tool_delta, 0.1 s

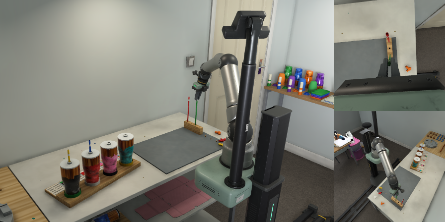R 218 731 2038, -18 96 21, 76 0 65, 7. Base. Camera 986, 1 38 93, 100 -2 0

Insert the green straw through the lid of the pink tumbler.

R509481462500500500500 B500500500
